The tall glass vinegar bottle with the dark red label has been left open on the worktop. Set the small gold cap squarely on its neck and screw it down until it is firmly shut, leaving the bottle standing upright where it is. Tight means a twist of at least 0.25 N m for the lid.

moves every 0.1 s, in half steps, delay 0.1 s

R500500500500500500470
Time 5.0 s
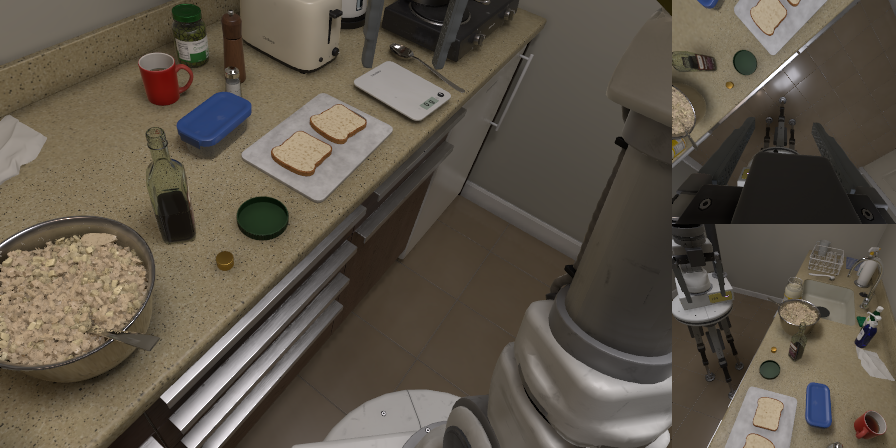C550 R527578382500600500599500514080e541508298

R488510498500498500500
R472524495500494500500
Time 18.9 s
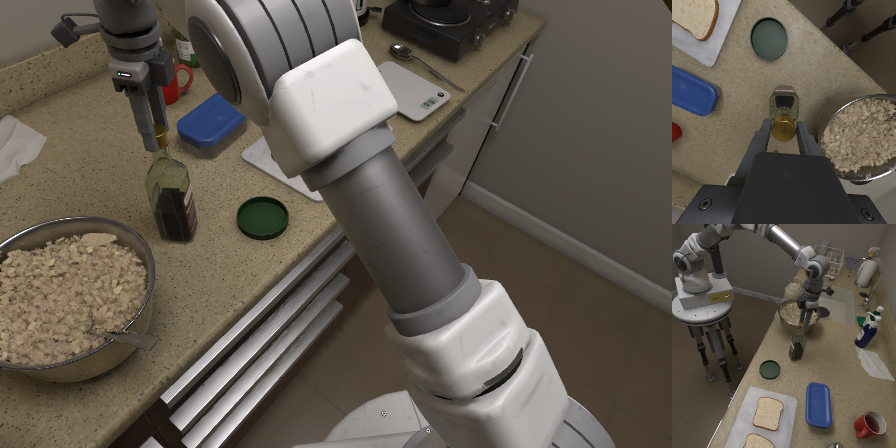C550 R443623388500600500490500401041e492539321

hold
R498496500500500500516
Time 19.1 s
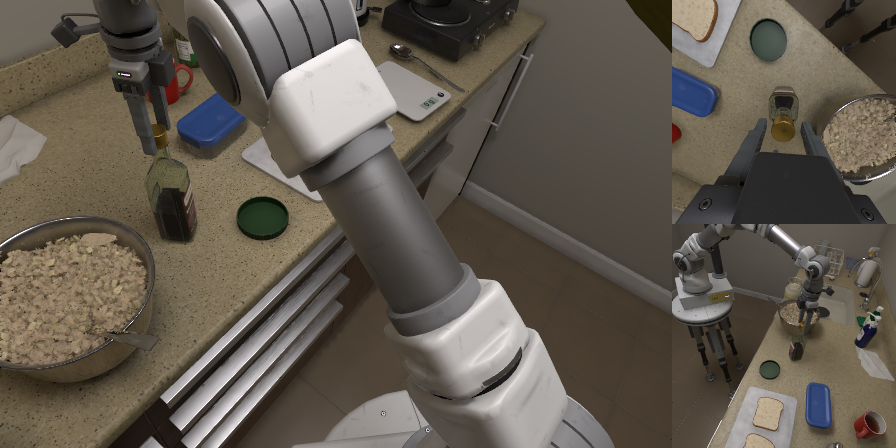C550 R443623388500600500489500401048e492539321

R500478500
R500452500500500500510
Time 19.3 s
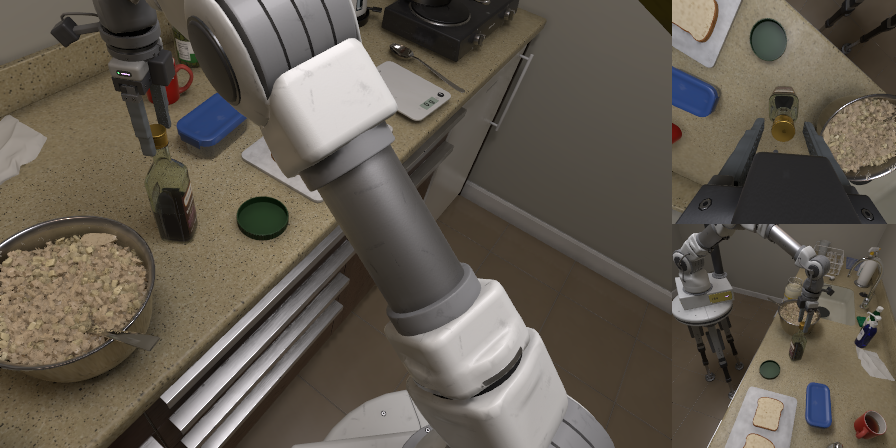C550 R443622388500600500489500401062e492539321

R500430500
R500420500
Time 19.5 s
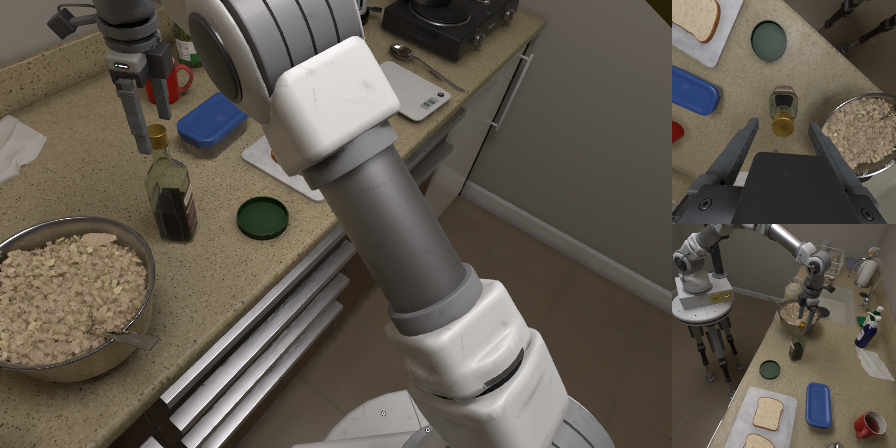C550 R443620388500600500489500401070e493538321

R500428500
R500444500
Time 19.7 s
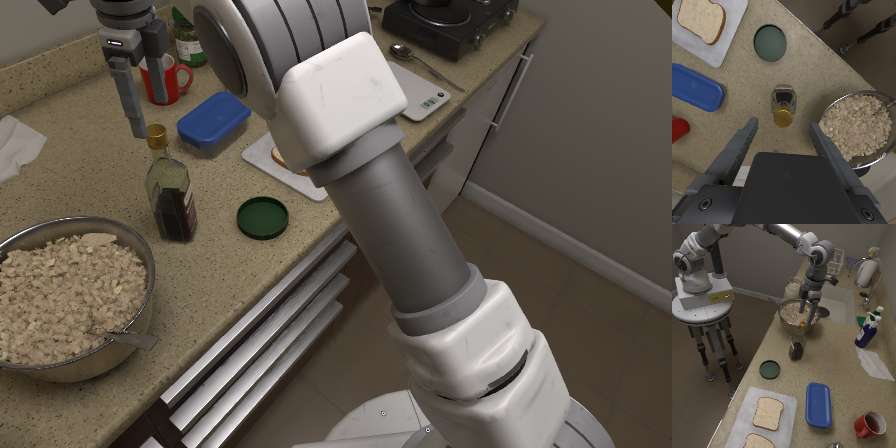C550 R443610388500600500489500401072e494537320

R500470500
R500488500
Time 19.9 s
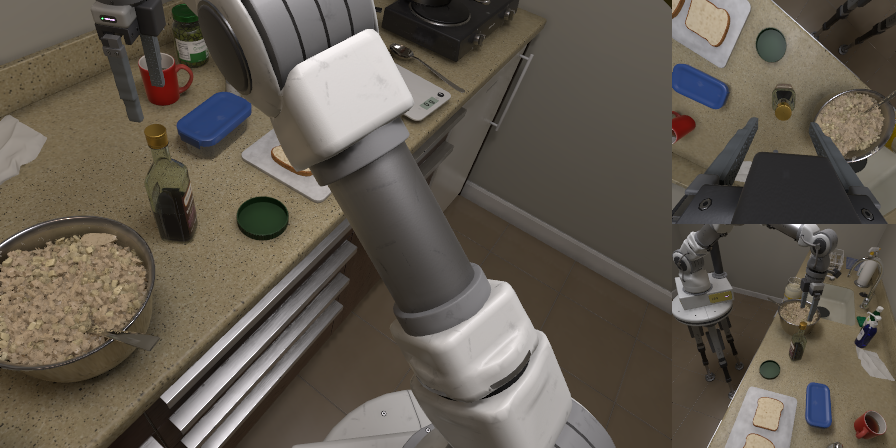C550 R443604388500600500489500401072e494536320

hold
hold
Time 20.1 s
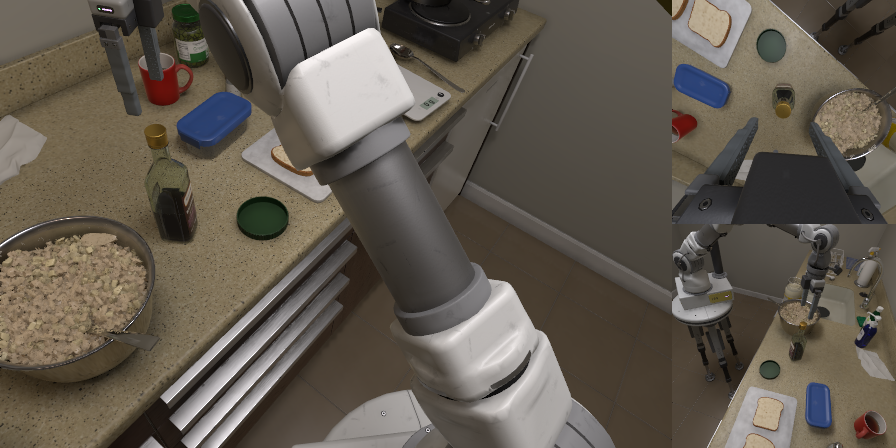C550 R443602388500600500489500401072e495536320

hold
hold
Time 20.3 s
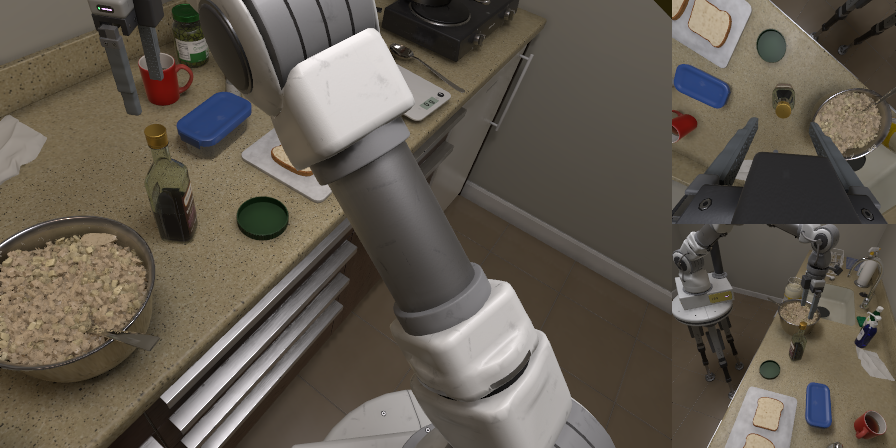C550 R443602388500600500489500401072e494536320

hold
hold
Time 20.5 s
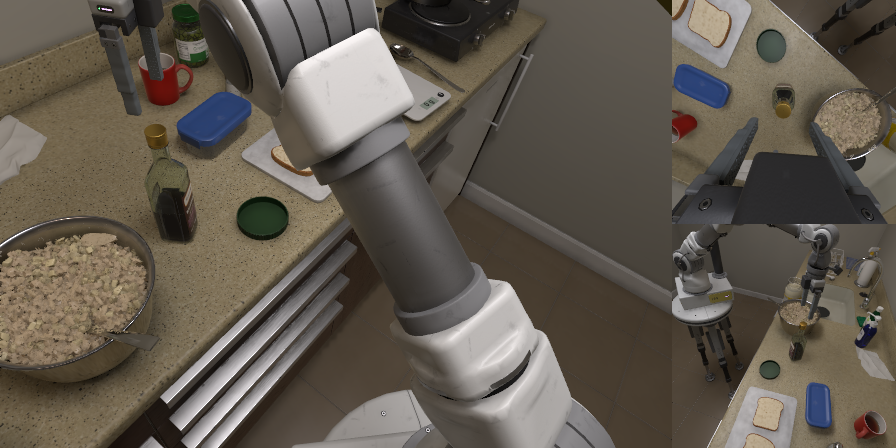C550 R443602388500600500489500401072e494536320

hold
hold
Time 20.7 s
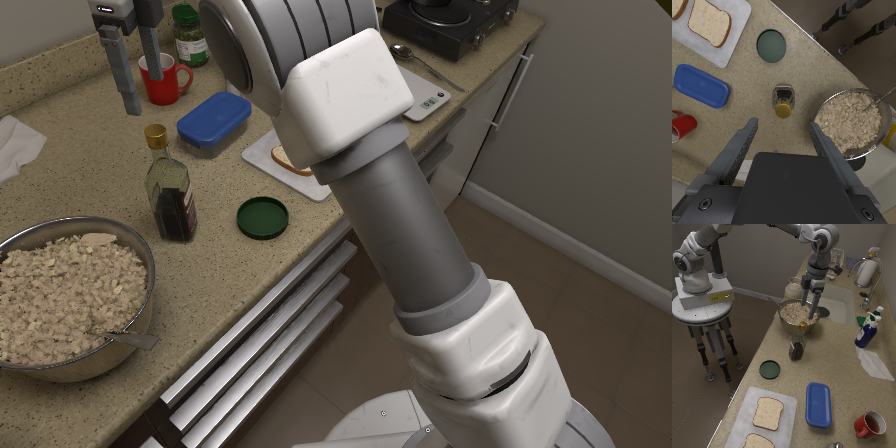C550 R443602388500600500489500401072e494536320

hold
hold
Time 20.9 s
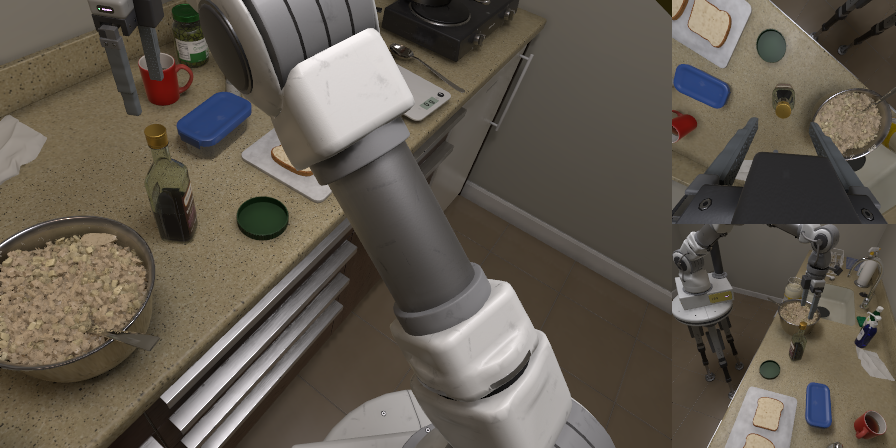C550 R443602388500600500489500401072e494536320

done
